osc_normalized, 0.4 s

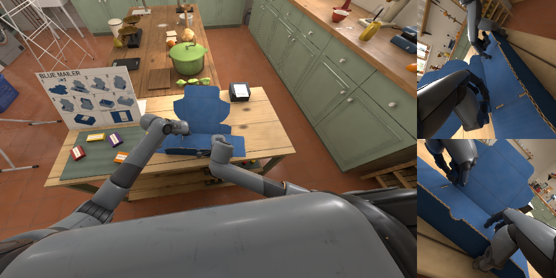R 442 -90 797, 3 -1 -100, 99 -14 3, 49, tips 16 1 123, 28 90 125, 6 44 75, -13 40 66. L 545 67 818, 36 2 -93, -7 100 0, 0, tips 10 -32 108, 24 -48 107, 6 -45 62, -14 -43 57. Head -8 59. Camera 114 -10 1448, 51 -7 -85, -14 -99 0

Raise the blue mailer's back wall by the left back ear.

[-0.005, -0.005, -0.002, 0.000, 0.000, 0.000, 0.29, 0.000, 0.010, 0.004, 0.000, 0.000, 0.000, 0.000, 0.000, 0.000, 0.000, 0.000, 0.000, 0.000, -0.001, 0.000, 0.000, 0.000, 0.000, 0.67, 0.034, 0.056, 0.004, 0.008, -0.105, 0.011, 0.000, 0.006, 0.041, -0.001, 0.004, 0.038, 0.000, 0.000]
